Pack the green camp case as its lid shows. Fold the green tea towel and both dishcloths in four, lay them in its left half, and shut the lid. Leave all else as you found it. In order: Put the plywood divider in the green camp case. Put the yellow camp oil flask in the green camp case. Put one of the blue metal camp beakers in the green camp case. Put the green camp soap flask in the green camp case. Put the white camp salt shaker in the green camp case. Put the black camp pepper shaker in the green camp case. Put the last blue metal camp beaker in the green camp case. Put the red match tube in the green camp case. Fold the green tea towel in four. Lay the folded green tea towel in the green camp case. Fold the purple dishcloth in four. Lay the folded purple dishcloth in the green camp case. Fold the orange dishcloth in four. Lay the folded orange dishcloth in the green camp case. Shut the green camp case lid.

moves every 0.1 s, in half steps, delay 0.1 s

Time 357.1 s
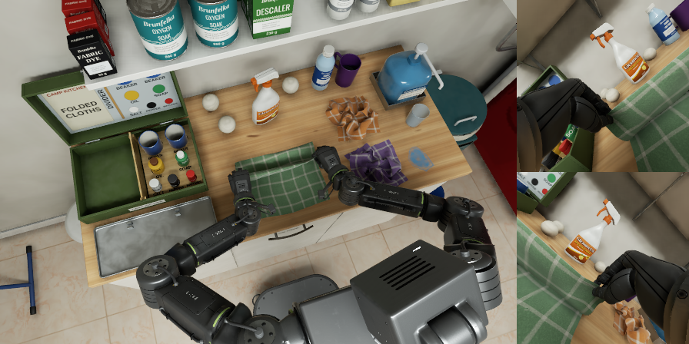C569 R551773371480585549466447578000t513528604i519540605m502538605r489539602l477540592e639734309 L491773352490585552516553416000t513472604i518461605m505461606r489462602l477460591e446717265

R516526446 L516526446503502501500
R516526446501498502500 L516526446
R517526448 L516526446e499514479
R517526448502496499500 L516526446500502500500e500512481
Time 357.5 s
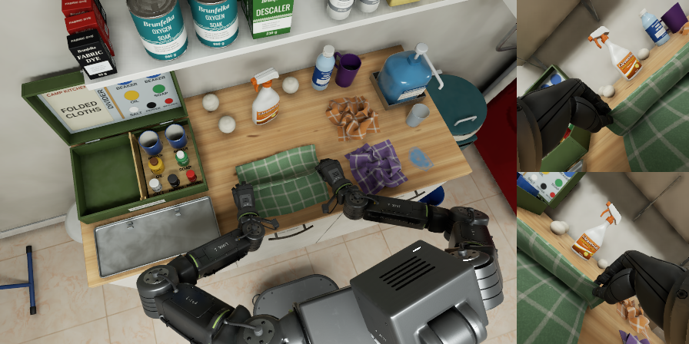C569 R554778361478584550466446577000t513528604i519540605m502538605r489539602l477540592e643736303 L493778343490584553515554417000t513472604i518461605m505461606r489462602l477460591e445721260

R517526448 L515526449502504499500e500512481
R515526451 L515526451e500514481
R515522455e513502483 L513522456
R512516467501498502500 L510518465
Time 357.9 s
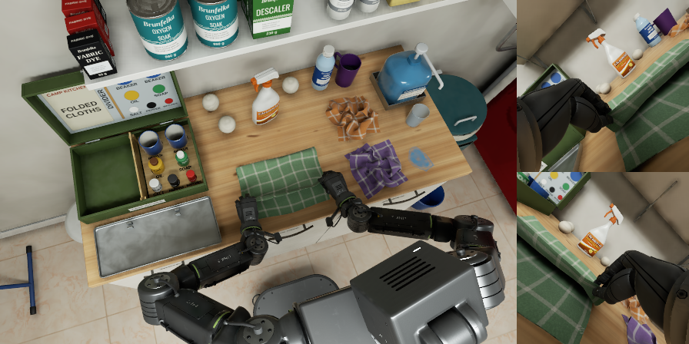C569 R557782353478584550464446576000t513528604i519540605m502538605r489539602l477540592e646737298 L496783334492584554514554417000t513472604i518461605m505461606r489462602l477460591e445723257

R508512474 L507512477
L504506486
hold
hold
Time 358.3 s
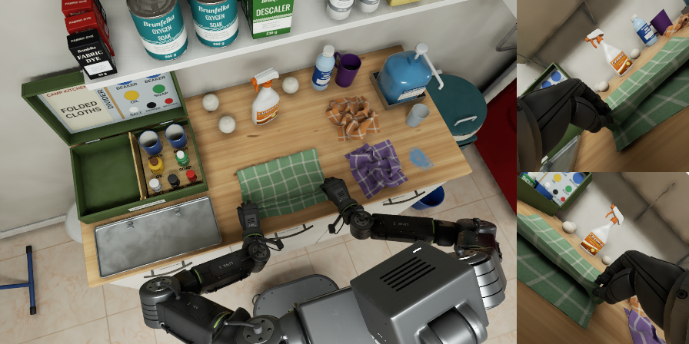C569 R558785349477584550464445576000t513528604i519540605m502538605r489539602l477540592e647737296 L497785330492584554514554417000t513472604i518461605m505461606r489462602l477460591e446725255

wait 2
R501500497 L501500497
R503502495 L502502493
R503506491 L503504491501502502500
R504508486 L502508487
R503510484 L503510484
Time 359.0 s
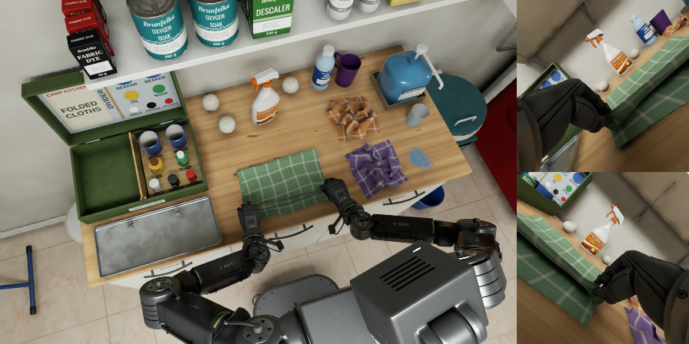C569 R558785348477584550464445576000t513528604i519540605m502538605r489539602l477540592e648737295 L498785330492584554513554417000t513472604i518461605m505461606r489462602l477460591e446725255

R503510484499500498500 L503512484
R503510484 L503510484
R504508486 L503508489
R503506489 L503506491
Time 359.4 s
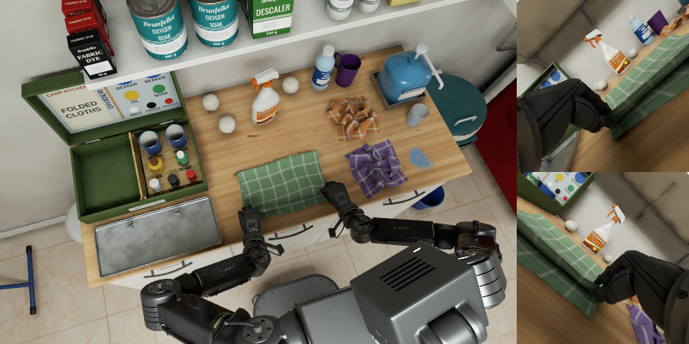C569 R559787346477584549464446576000t513528604i519540605m502538605r489539602l477540592e648738294 L498787327491584554513554417000t513472604i518461605m505461606r489462602l477460591e446726253

hold
L501500496
hold
hold
Rt502524490i497488494m501496497r500502501l499502500 Lt502477490i498512494m499507496r500498501l499498501
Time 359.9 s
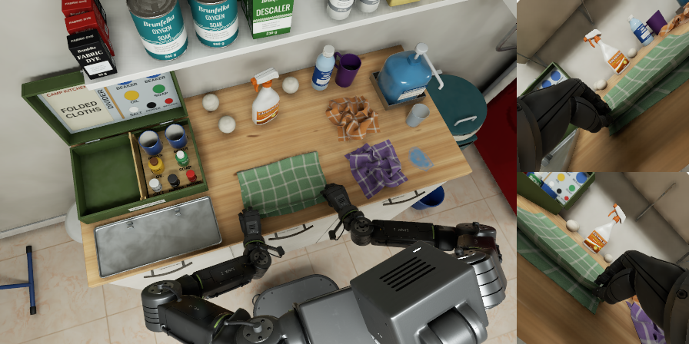C569 R559788345477584549464446576000t513528604i519540605m502538605r489539602l477540592e648738293 L498788326491584554513554417000t513472604i518461605m505461606r489462602l477460591e446727253

Rt501510496i499502500m500508500r500508501l497510501 Lt501491497i499497500m498494500r500492501l497490502
Rt500492499i500518501m500525502r499521501l499523501 Lt500508500i500480501m499480500r499477501l499478501
Rt500485500i499523500m500522500r499525501l501523500 Lt500515501i500478501m500477501r500476500l501478500
Rt499481501i499521499m502515499r501515500l502516499 Lt500518501i500480500m501484499l502487499
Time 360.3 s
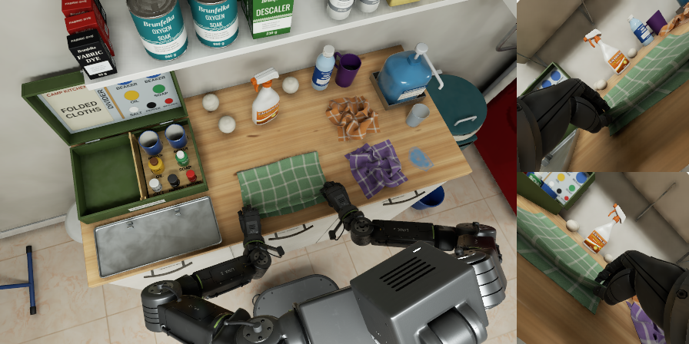C569 R559788345477584549464446576011t513527603i519549606m502553607r489552603l474556593e648738293 L498788326491584554513554417011t513473604i518450606m503449606r488447603l474445593e446727253

Rt499489501i499512499m502509499r501509499l502507499 Lt500510500i500489499m500490499r501491499l501492499
Rt500496500i499504500m501505500l501503499 Ll501495499
Lt500501500i500498500
Rt500501500
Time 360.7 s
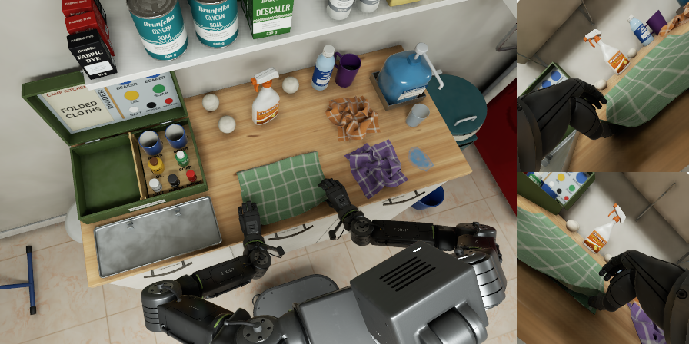C569 R559788345477584549464446576040t513513604i517566605m504565605r489565603l477567592e648738293 L498788326491584554513554417039t513487604i518435605m503435605r489434602l476433592e446726253

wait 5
R501500496 L503498495
R503498491 L503498491
R505496484 L505496484
R506492479 L506494479
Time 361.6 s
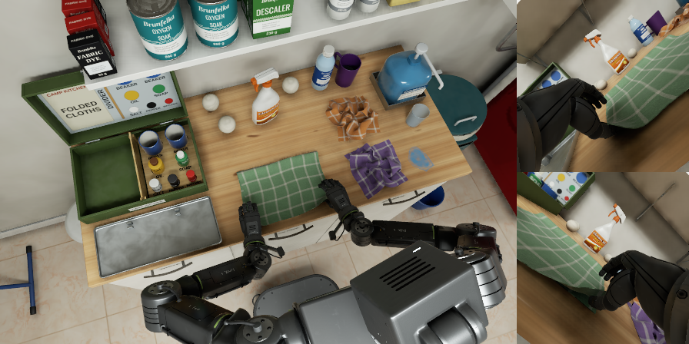C569 R559788344477584549464446576039t513513604i517565605m503565605r489566603l477567592e648738293 L499788325491584554513554417041t513487604i518434605m503434605r489434602l477432592e446727253

R507488477 L507488477e498504482
R507484477 L507484477e496504476
R508476479 L508476479e495504472
R506470481 L506468481e494502470
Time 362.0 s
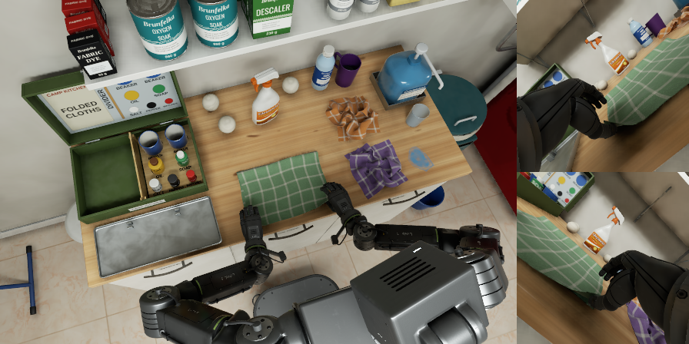C569 R560786340477584549464446576039t513513604i517565605m503565605r489566603l477567592e650738291 L500786322491584554513554417041t513487604i518434605m503434605r489434602l477432592e446727250

R506460485 L504460486e491498473
R503454491 L503454491e488490483
R503458495 L502460493
L501474497
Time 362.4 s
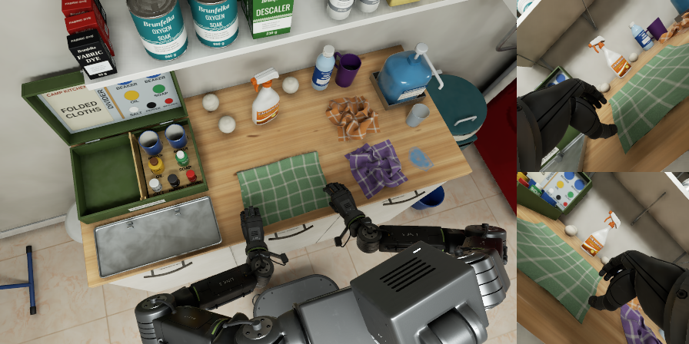C569 R561779338477584549464446576039t513513604i517565605m503565605r489566603l477567592e652736291 L500779319491584553513554417041t513487604i518434605m503434605r489434602l477432592e444727245

R499488498
hold
L499498498
hold
R496496499497498499500t500495500i500505500m500505500r500505500l500503500 L499494503498504501500t500504500i500496500m500495500r500496500l500496500
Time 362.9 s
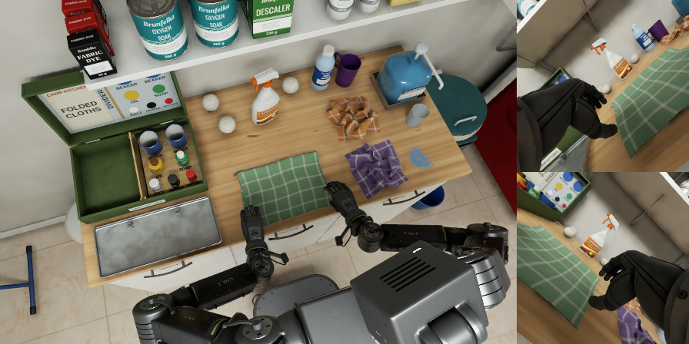C569 R561777338477584549464446576039t513513604i517565605m503565605r489566603l477567592e653735292 L500777319491584554513554417041t513487604i518434605m503434605r489434602l477432592e443726245

R489488497495490497500 L493486511494510500500
R478478497492480494500l500503500 L486478521490520501500t500504500i500496500r500496500
R468468498489472491500l500503500 L481470532484528501500l500499500
R461462498486466488500 L477464539482534502500
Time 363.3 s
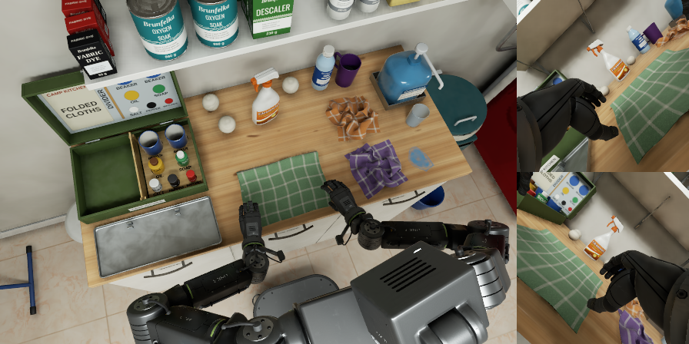C569 R558775338476586545457449575048t513509604i517570605m503570605r489570603l477571592e653734294 L499775322495586551506551414049t512491604i518430605m503430605r489430602l477428592e441722245

R457460497484464489500 L476460542479536501500
R458462495484462489500 L476460542479536501500
R458462495484464489500 L478460541479536501500
R456466493484462489500e478460566 L482464542482538502500
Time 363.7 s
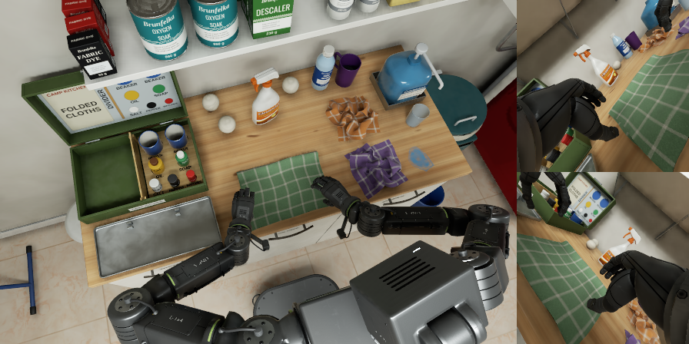C569 R551768337475592531438460568049t513509604i517570605m503570605r489571602l477572592e652729302 L495769329504592539486539409050t513492604i518430605m503430605r489429602l477428592e435711247

R449470493486462488500 L486468540482538502500
R447474492489462487500 L490476539484538503500
R442478492494462487500 L493480536487538506500e500424559
R437484489496460487500 L496484533490538508500
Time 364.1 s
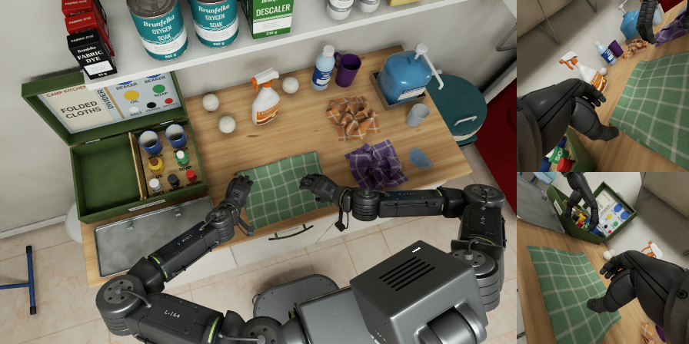C569 R542764336477596518421471554049t513509604i517570605m503570605r489571602l477572592e647723314 L493764336510596527464529411050t513492604i518430605m503430605r489429602l477428592e433699252

R435488488496460487500 L498486532490538509500
R433492488496460487500 L498490532490538509500
R433492488496460489500 L497490535490540509500
R433492488496460489500 L495488537492538509500
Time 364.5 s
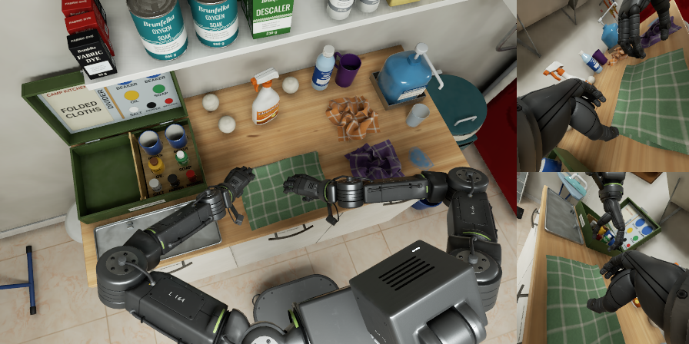C569 R530762334481598510408479534049t513509604i517570605m503570605r489571602l477572592e636719324 L492762342511597519443522421050t513492604i518430605m503430605r489429602l477428592e435684265

R433492488498460488500 L496486539493538511500e567418588
R432492486498460486500 L497490535491538511500e561448570
R432492486498462486500 L499494530487540513500e556476562
R432492486498462486500e410452534 L499494530487540513500e552492555
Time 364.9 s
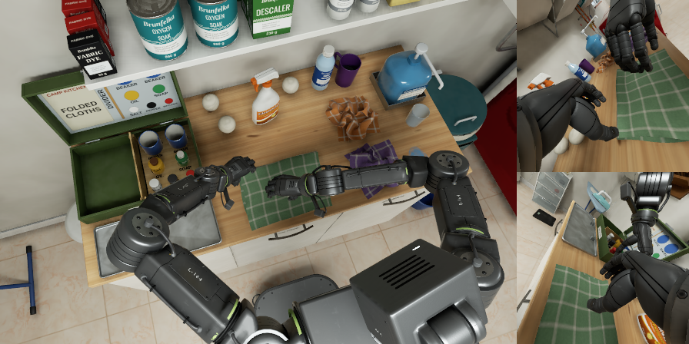C569 R518761332488599505401487511049t513509604i517570605m503570605r489571602l477572592e623713332 L491760349509599513425515436050t513492604i518430605m503430605r489429602l477428592e446669280

R432492486496462489500e408454526 L500494532489540512500e550504549
R435490488496462489500 L502494531490538509500e545514546
R441492488497466490500 L501494529492534509500e538522540
R452492488499472492500 L502494525494528506500e530522528
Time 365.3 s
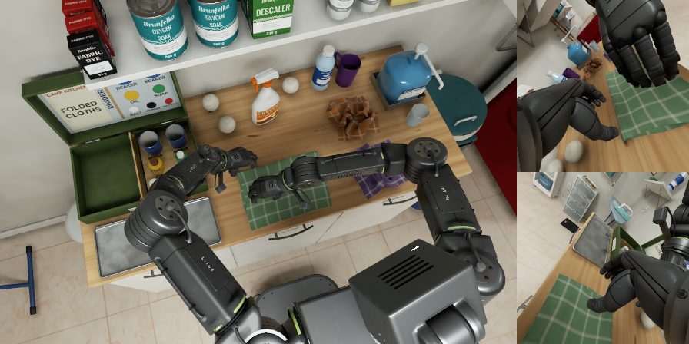C569 R506760330495600501401495488049t513509604i517570605m503570605r489571602l477572592e607705337 L491760354505600504411506456050t513492604i518430605m503430605r489429602l477428592e454668289

R465494490498478494500 L504494518496520506500e521522520
R477494493499486496500 L503496510497514503500e516520516
R490496495499492498500 Le507516508
hold
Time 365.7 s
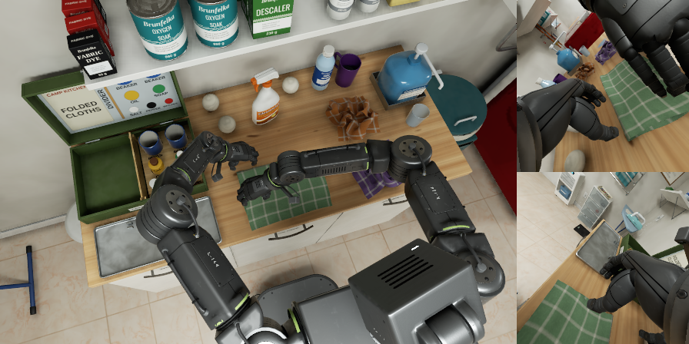C569 R500759329499600499403498475049t513509604i517570605m503570605r489571602l477572592e596703337 L491759358502600500406502467050t513492604i518430605m503430605r489429602l477428592e458671293

hold
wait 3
R501504497 L502502499
R501514497e497518499 L502512499e503518503
R501530497e497534499 L503530497e503534503
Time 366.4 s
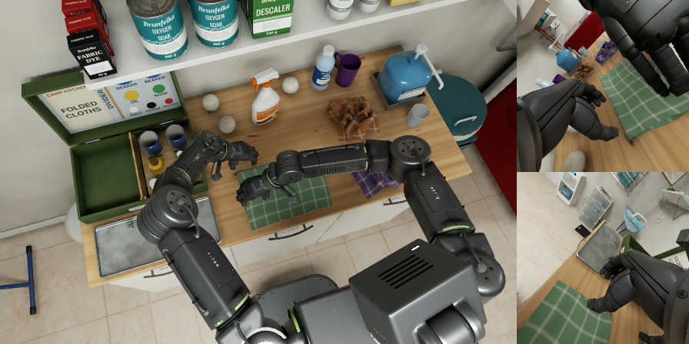C569 R500759329499600499403499474049t513509604i517570605m503570605r489571602l477572592e595703337 L491759358502600500405502467050t513492604i518430605m503430605r489429602l477428592e458672293

R502548499e499548498 L503548497e503552503
R502556499e499554498 L501554497e504558505
R502556499e499554498 L502554499e504560505
R503550497e500552500 L502550499e503556503
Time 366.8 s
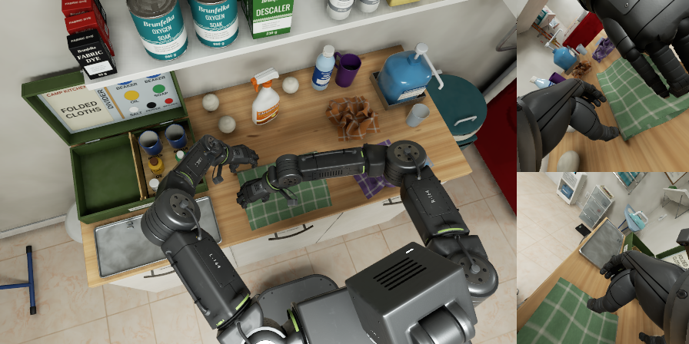C569 R500767329499600499403499475049t513509604i517570605m503570605r489571602l477572592e595710337 L491767358502600500406502467050t513492604i518430605m503430605r489429602l477428592e458679293

R503548497e500552500 L503548497e503556503
R503550497e500554500 L503550497e503556503
R501550497e497554499 L501550497e503556503
R501548497e497550499 L501548497e503554503
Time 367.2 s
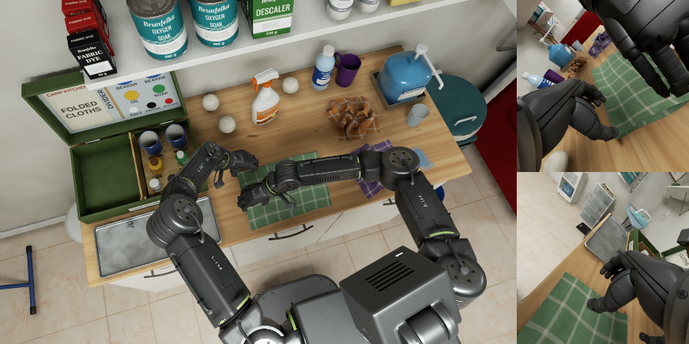C569 R500776329499600499403499474049t513509604i517570605m503570605r489571602l477572592e595719337 L491776358502600500406502467050t513492604i518430605m503430605r489429602l477428592e458689293

R501540497e498544501 L501540497e503548501
R501526497e501534502 L501526497e502536499
Le503520501
hold
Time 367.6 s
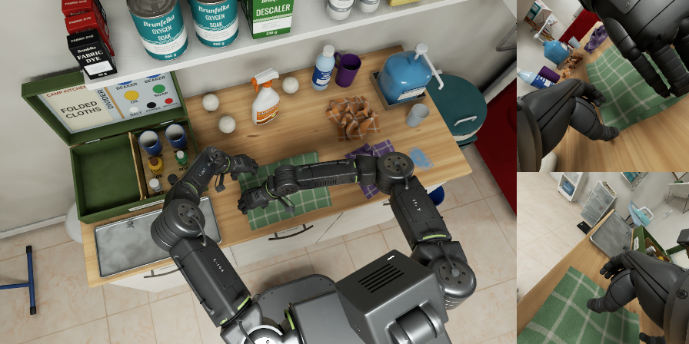C569 R500784329499600499403499474049t513509604i517570605m503570605r489571602l477572592e595727337 L491784358502600500406502467050t513492604i518430605m503430605r489429602l477428592e458696293

hold
hold
hold
R502506499 L504506499
R502514499 L506512500e502522506
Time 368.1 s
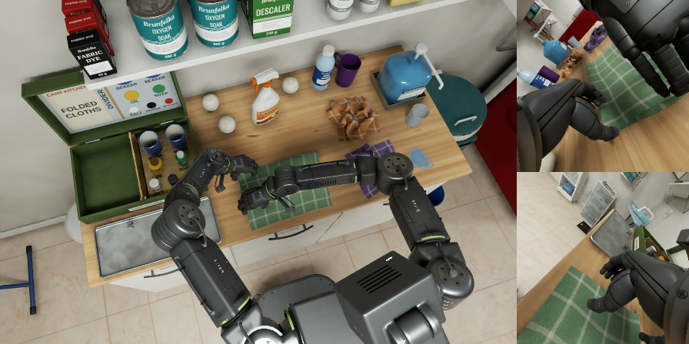C569 R500784329499600499403499474049t513509604i517570605m503570605r489571602l477572592e595728337 L491784358502600500406502467050t513492604i518430605m503430605r489429602l477428592e458697293

R501522497 L506520500e501526502
R501526497 L506524500501500502500e501530504
R501526497 L506524500e501530502
R501524497 L506524500e504530505
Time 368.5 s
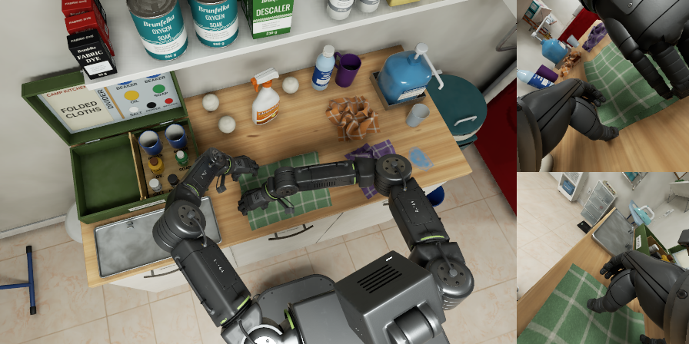C569 R500787329499600499403499474049t513509604i517570605m503570605r489571602l477572592e595729337 L491787358502600501405502467050t513492604i518430605m503430605r489429602l477428592e458700294

R501520497 L506518500e501528502
R503514497 L504514499e503522503
L504506499e500516500
hold
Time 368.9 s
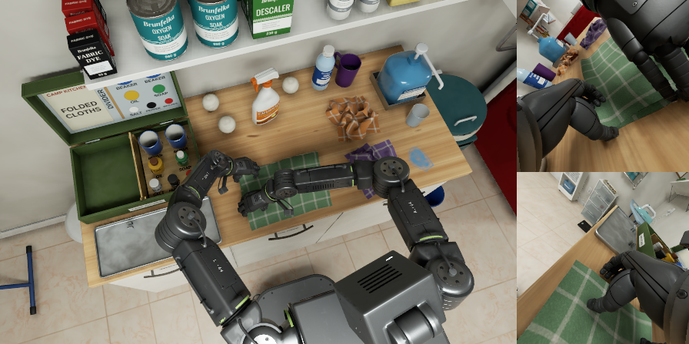C569 R500791329499600499403499474049t513509604i517570605m503570605r489571602l477572592e594731336 L492791358501600501405501467050t513492604i518430605m503430605r489429602l477428592e458704294

hold
hold
hold
R501502497 L501502497
R501506497 L501504497
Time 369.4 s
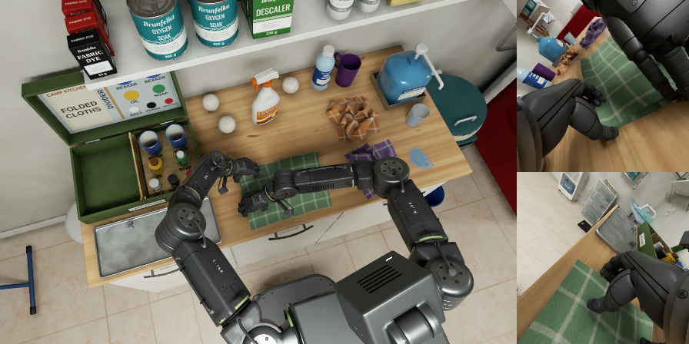C569 R500792328499600499403499474049t513509604i517570605m503570605r489571602l477572592e595732336 L492791358501600501405501467050t513492604i518430605m503430605r489429602l477428592e458705294

R501508497 L501504497
R502508499 L502504499
R502508499 L502504499
R502510499 L502506499
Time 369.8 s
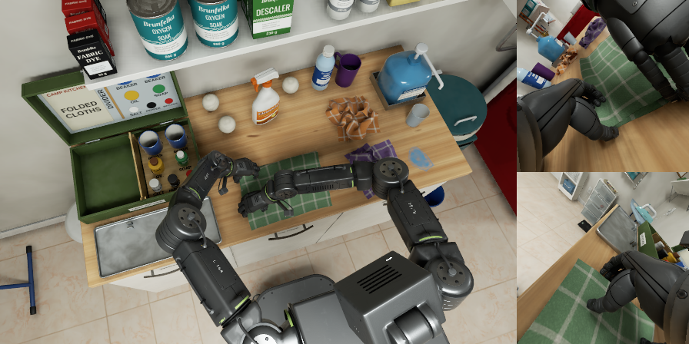C569 R500793328499600500403499474049t513508604i517570605m503570605r489571602l477572592e594732336 L492792358501600501405501467050t513492604i518430605m503430605r489429602l477428592e458706294

R501508497 L502506499
L502508499
R502506499
Lm500500501
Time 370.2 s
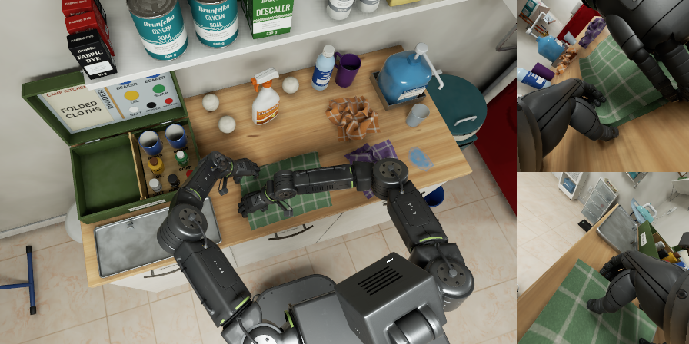C569 R500793328499600500403499475050t512508604i517570605m503570605r489571602l477572592e594732335 L492793358502600501405502467049t513492604i518430605m503430605r489429602l477428592e458707294

hold
Rt500501501
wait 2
R504506499t500505500i500495500m500495500r500495500l500495500 Lt500495500i500505500m500505500r500505500l500506500
R506506500t500504500 L504508499
R508506499i500495500m500495500r500495500l500495500 L506506500t500495500i500505500r500505500l500505500
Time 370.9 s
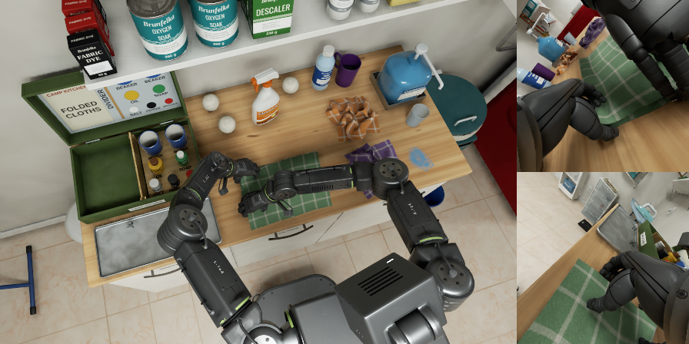C569 R500793328500600500403499475046t513509605i517568605m503568605r489568603l477569592e594732335 L493793358502600501405502468047t513491604i518431605m503431605r489432602l477431592e458707294

R508506499t500505500i500495500m500495500r500495500l500495500 L506506500t500495500i500505500m500505500r500505500l500505500
R509508501i500495500m500495500r500494500l500495500 L506506500i500505500m500505500r500505500l500506500
R509506501t500504500i500495500m500495500r500494500l500495500 L506506500t500495500i500505500r500505500l500505500
R509506501t500504500i500495500m500495500r500494500l500495500 L508506499t500495500i500505500m500504500r500506500l500505500
